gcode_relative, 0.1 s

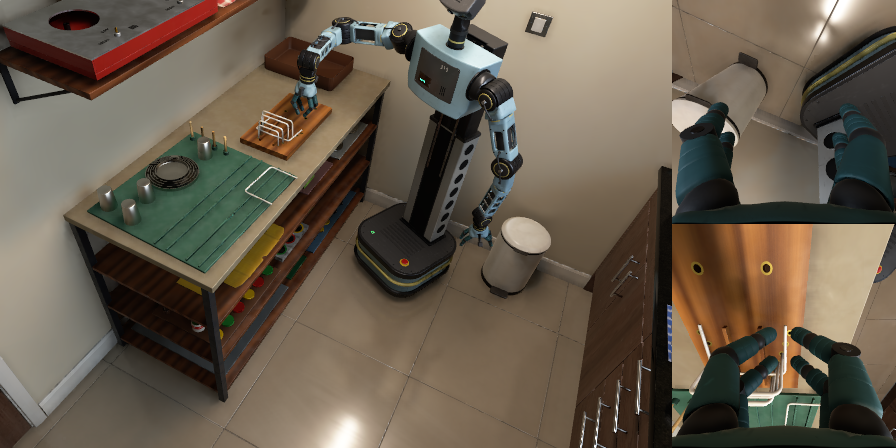R 459 -349 960, 7 1 -100, -45 89 -2, 14, tips 18 -15 131, 19 15 131, -19 15 131, -19 -15 131. L -64 328 481, -31 -5 -95, 70 -68 -19, 112, tips 19 66 131, 19 -66 131, -19 -66 131, -19 66 131. Base. Camera 1524 1057 2128, -48 -51 -72, -79 61 10

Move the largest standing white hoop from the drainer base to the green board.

T1 G91 G1 X-0.8 Y-1.9 Z3.6 A-1.1 B-3.6 C1.2 S14.7
